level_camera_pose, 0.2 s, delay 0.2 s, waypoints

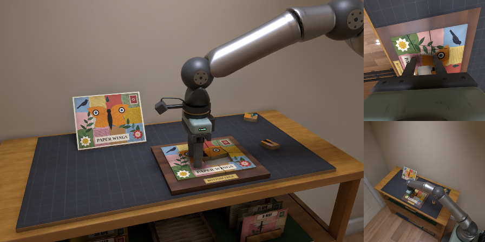R 39 404 694, 0 100 0, -23 0 97, 45. Base. Camera 449, 1 40 92, 100 -1 0
R510601424500600500477500597045 B500500500

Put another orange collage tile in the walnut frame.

R516597427501600500477500597057
